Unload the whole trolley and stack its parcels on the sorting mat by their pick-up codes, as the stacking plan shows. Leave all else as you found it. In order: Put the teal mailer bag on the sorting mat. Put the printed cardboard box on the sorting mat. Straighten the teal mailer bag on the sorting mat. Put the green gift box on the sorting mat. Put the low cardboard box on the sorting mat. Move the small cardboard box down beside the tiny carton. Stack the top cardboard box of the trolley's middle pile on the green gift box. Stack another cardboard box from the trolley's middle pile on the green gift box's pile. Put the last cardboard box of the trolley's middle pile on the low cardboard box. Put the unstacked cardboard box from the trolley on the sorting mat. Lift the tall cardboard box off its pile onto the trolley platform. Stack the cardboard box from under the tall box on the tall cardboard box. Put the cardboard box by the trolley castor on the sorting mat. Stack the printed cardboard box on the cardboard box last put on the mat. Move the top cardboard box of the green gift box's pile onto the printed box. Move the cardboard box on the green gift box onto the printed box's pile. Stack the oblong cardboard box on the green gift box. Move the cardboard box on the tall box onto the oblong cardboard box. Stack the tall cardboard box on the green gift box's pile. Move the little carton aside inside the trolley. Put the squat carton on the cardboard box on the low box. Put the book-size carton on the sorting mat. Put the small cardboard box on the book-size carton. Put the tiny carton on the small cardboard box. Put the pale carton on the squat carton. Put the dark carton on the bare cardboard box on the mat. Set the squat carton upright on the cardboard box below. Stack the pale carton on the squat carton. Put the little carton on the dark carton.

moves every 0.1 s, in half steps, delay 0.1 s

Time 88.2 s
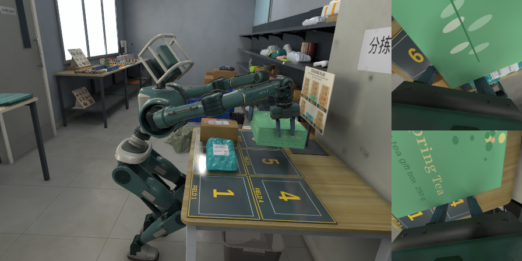C520 R596595502517598494598483493044e516558484 L578596570497600503425500433076e535564626

R497506525 L500508487
R499522526 L502524487
R500542529 L501544489498498499500
R504558533503492499500 L500558491499496497500
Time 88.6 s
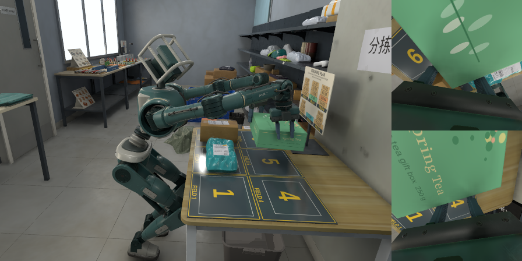C520 R597599503517598494598483493044e516560484 L578600571497600503426500433076e536566627

R504572533 L502572492499496497500
R506578534502492501500 L504582491
R504576533e508524502 L503580490498496499500
R503572535504492500500 L501572489
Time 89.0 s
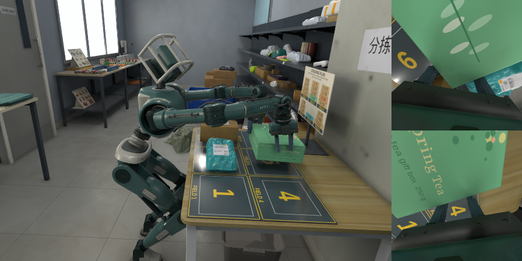C520 R599618505517598494598483495044e518568482 L578619573496600503427499431076e539578633

R500560531 L501558489e501524503
R497548530 L502546487
R496532527 L501532485
R496522527 L499522484
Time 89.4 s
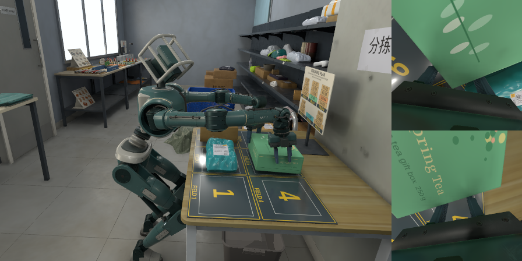C520 R599630505517598494598482496044e519573481 L579631573496600503428499431076e540583634

R496512527 L499512484
R494506526 L499506484
hold
L502500483498500499500
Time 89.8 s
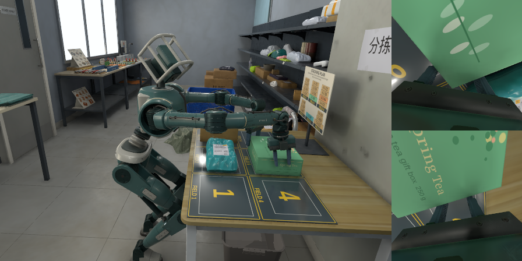C520 R599631506519598494598481496044e519574481 L578633573498600503428501431076e540584635

R497502525
hold
R497502525503496504530 L501498485497500501510
R498502519 L497498488497500501508
R500500509 L492496498
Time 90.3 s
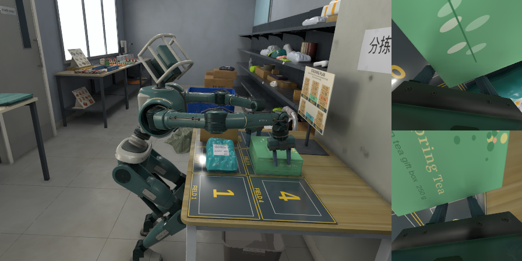C520 R599632506518598495598482496054e519574481 L579633573498600502429500430086e540585635

R502498496 L486494506
R502498487 L484496515
R501500479 L486498520
R501498480 L490498517
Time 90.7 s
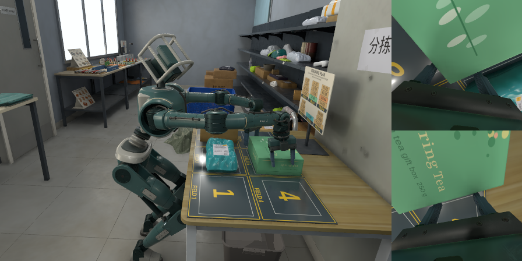C520 R599632504517598496598483498074e519574480 L576633576498600502428500431084e540585640

R501490489 L493490510
R502476496 L497480505
R500462500 L499470506501504498500
R500450500 L499466515502508496500
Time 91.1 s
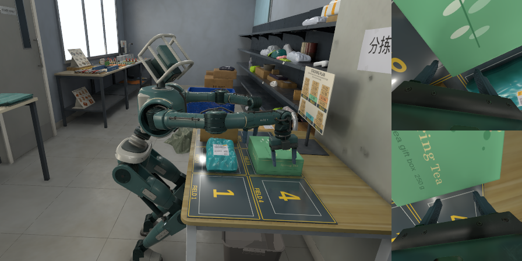C520 R600627502517598496598483498074e518573480 L575629577498600502427500432084e540583642

R500442500e497472507 L499470526504514495500
R500440500e497468510 L498478532505518494500e495480529
R499446502 L497484534503520493500
R500454500 L499490535503520495500
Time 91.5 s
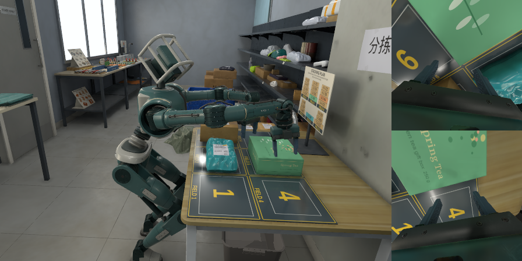C520 R600616502517598496598483498074e518568482 L574624583503600505420505440084e539580645

R500466500 L500496529504516495500
R500478500 L498496517504510497500
L498498508
R500498500 L501500503500502500500
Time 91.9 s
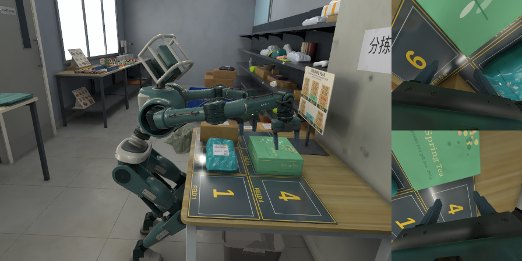C520 R599609503517598496598483497074e518565483 L574623588506600507415509448084e538579652

R500500500
L500500500
hold
B497501496
B492505488
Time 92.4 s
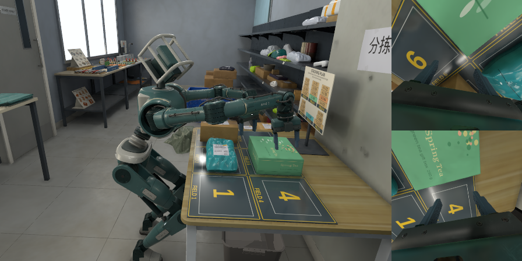C520 R599609502517598496598483497074e518565483 L574623588506600507414509449084e538579652

B486509479
B480513471
B474516464
B470520456
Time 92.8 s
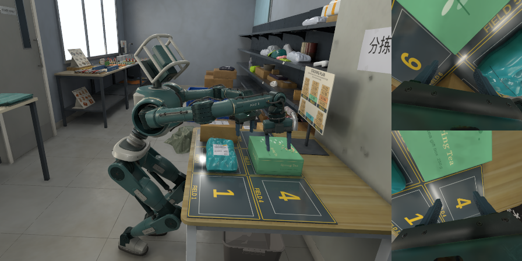C520 R584609495517598495598483489074e501565483 L566623583507600506410509456084e536579649

B465523449
B460527442
B457529436
B454532431
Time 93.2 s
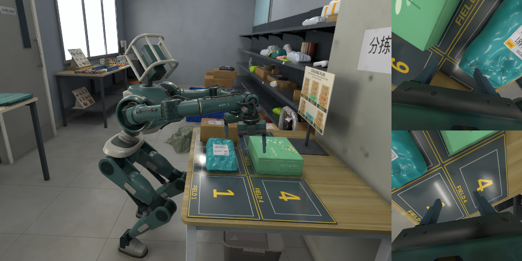C520 R551609486515598492595483472074e467565488 L548623575508600505404509473084e530579646

B451534427
B449536424
B447538420
B446538419
